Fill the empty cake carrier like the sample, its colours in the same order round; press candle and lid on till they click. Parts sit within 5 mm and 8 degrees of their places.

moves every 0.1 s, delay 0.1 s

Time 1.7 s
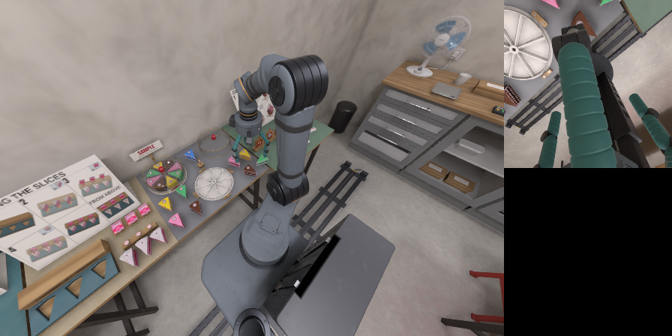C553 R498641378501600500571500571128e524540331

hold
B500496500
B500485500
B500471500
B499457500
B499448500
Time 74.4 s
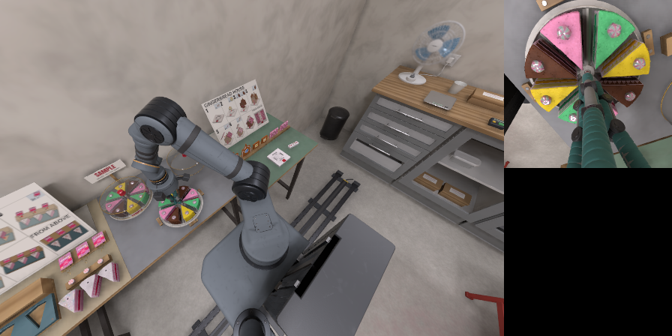C553 R413684338499600500410499544005e450563333

R500501500
hold
hold
hold
R501501500500500499510
R501501500500500499508
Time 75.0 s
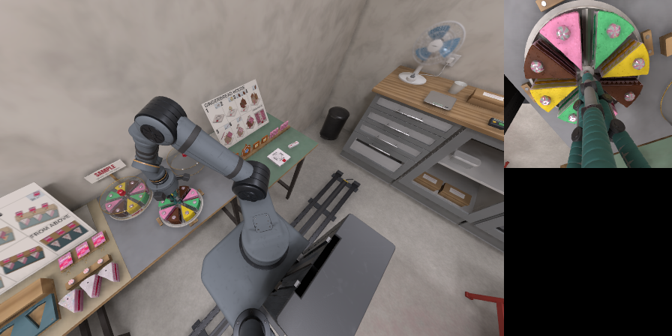C553 R413684338499600500410499544006e450563333

hold
hold
hold
R500489500
R500474499
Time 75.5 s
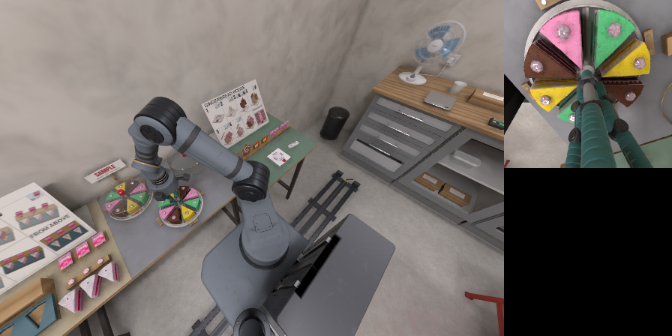C553 R414681338500600500410500544014e451562332

R492465500500510500500
R478465500499526500506
R466476501499540500500
R459490501499549499500
R456499501499553499500
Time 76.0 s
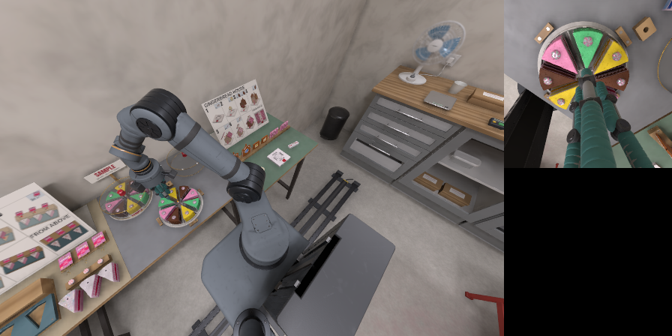C553 R398669339500600499454501589020e448559331

R456501501500554500500
R460508502501554500500
R465518502500554501500
R475527502500545501500
R487531501500532501500
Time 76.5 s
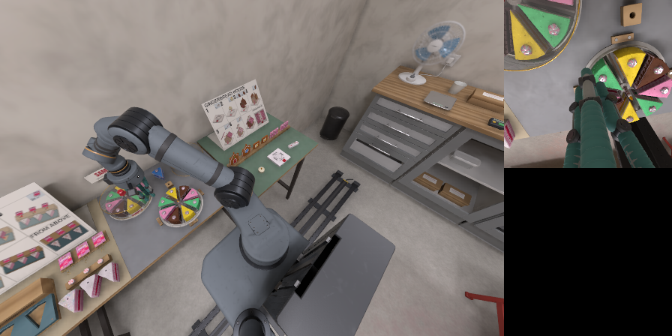C553 R382676339501600499537500593020e432570330

R496524500501518501500
R499510500501507502500
hold
hold
R501502501
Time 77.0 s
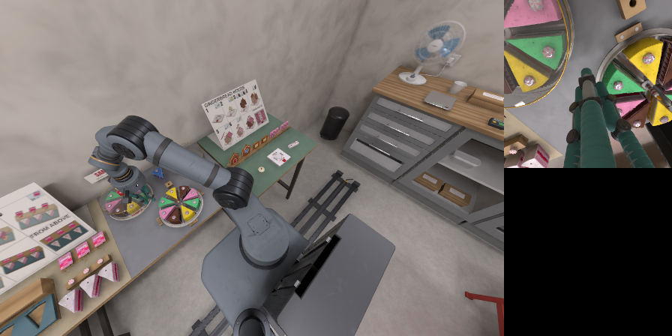C553 R380682339499600500552500585020e429573330

R500511501
R501520500500500499500
R501524500
R502521500
R503512500
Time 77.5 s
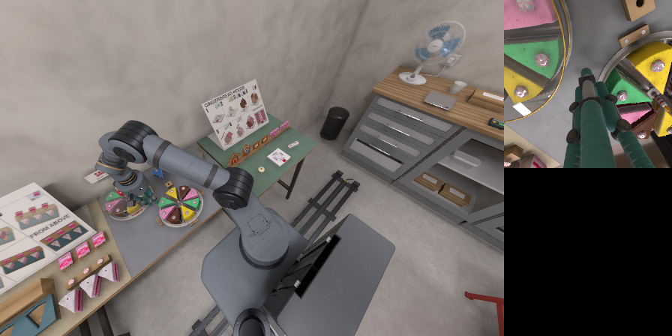C553 R381692339500600500552500585020e426579330

R502504500
hold
hold
hold
R502500500500499500500
R504500500
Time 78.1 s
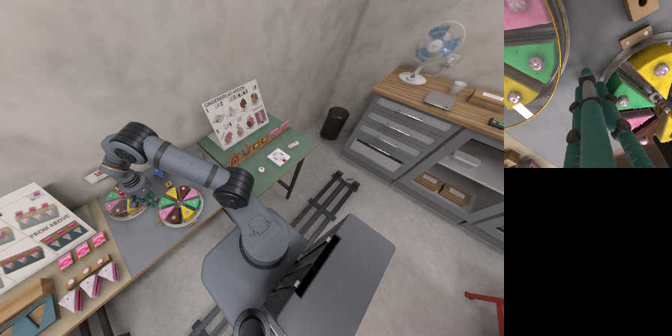C553 R382692339500600500551500586020e426579331

R506500500
R503500500
R498500500
R495500500
R496500500
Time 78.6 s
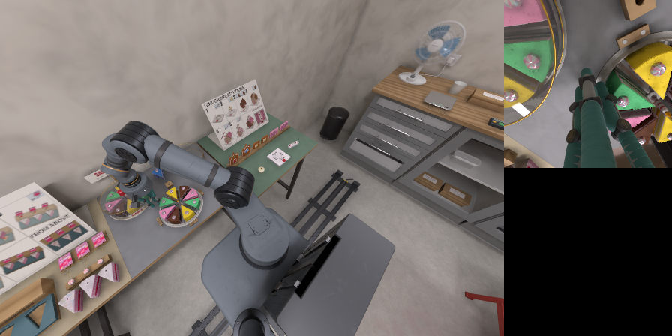C553 R382692339500600500551500586020e427579331

hold
hold
R500485500
R500469501
R502454506
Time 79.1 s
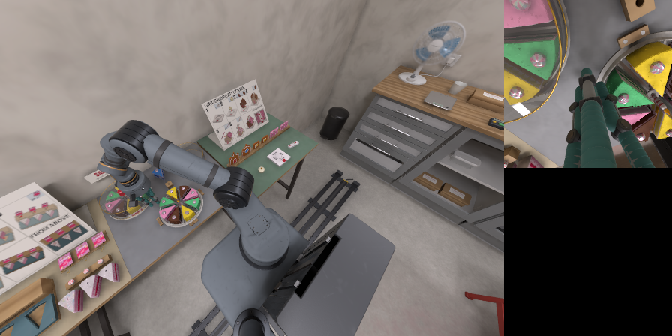C553 R382683339500600500551500586020e429575330

R506449515500500500530
R511458532
R516472548
R519488557
R520497561
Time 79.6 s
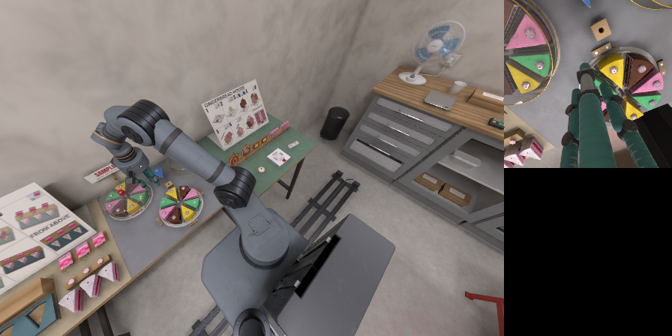C553 R388667361500600500551500586048e438567339

R521500560
R521500560
R520500560
R520501560
R519501560
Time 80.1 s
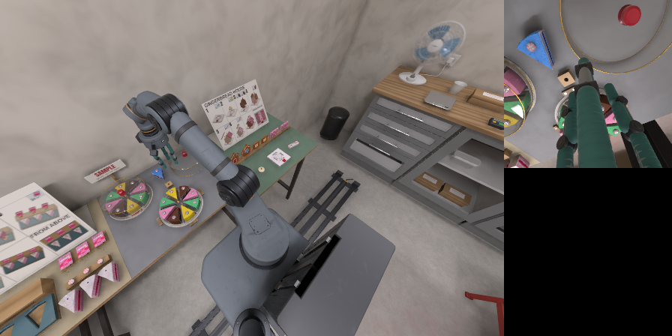C553 R399667394500600499551501586050e444575357

R518502555
R514506543
R509510530501499500500
R503507515
hold
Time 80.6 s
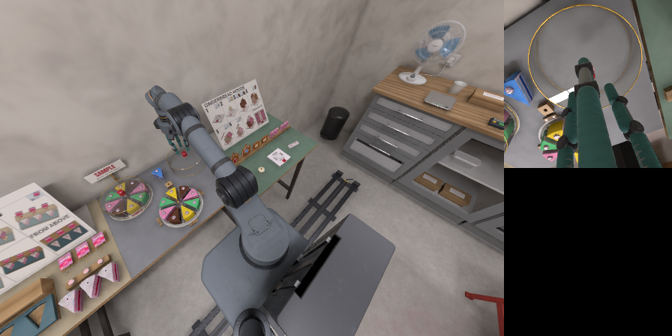C553 R404670411500600499551501586050e445589369

hold
hold
R500507498501501500488
R500515495
R500518495500500500500
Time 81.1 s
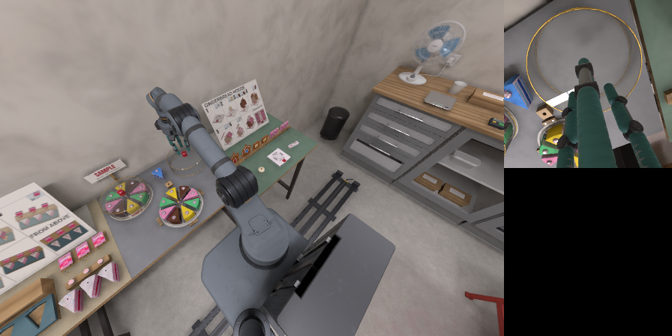C553 R404673410500600500551500586043e445588368

R500516498
R500511500
R500506501
hold
hold
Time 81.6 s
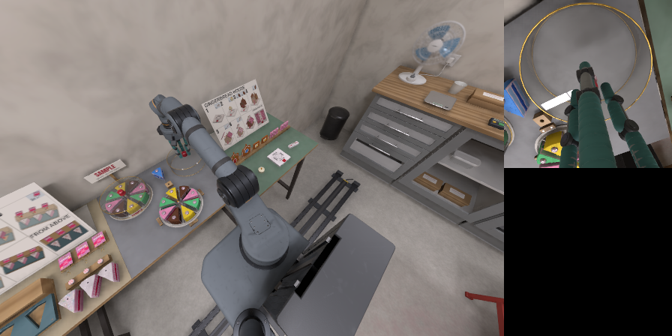C553 R404678409500600500551500586038e445590369

R500500500500500500474
hold
hold
hold
hold
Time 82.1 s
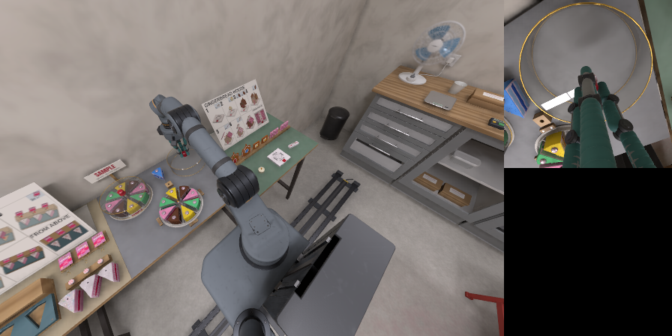C553 R404678409500600500551500586024e445590368

hold
R500497500
R500485500
R500471500
R500459498
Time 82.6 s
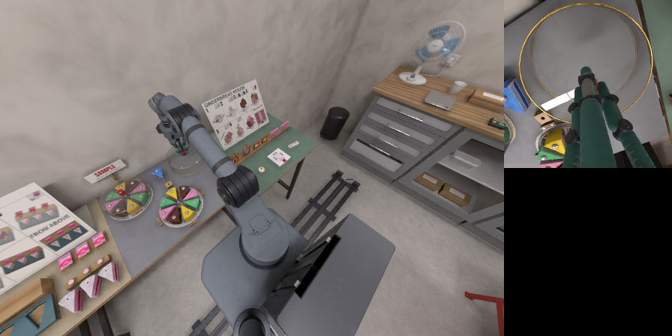C553 R404670409500600500551500586024e446587368

R501454493
R502465478
R505480462e514458478
R506491451
R507496449
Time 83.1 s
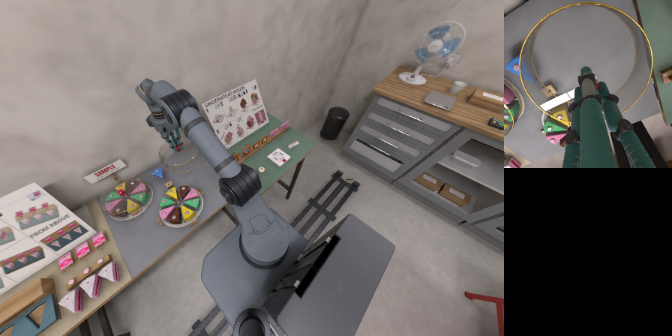C553 R406657396500600501551499586024e451569358

R506500448
R506500447
R507500447
R507500448
R506500448
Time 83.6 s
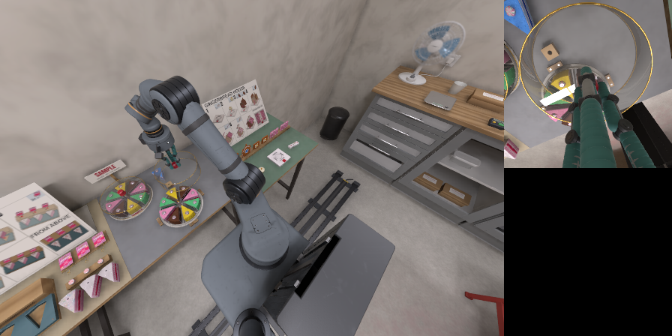C553 R410657368499600501551499586024e457555343

R505500448
R505500448
R506502450
R505508461
R503514475
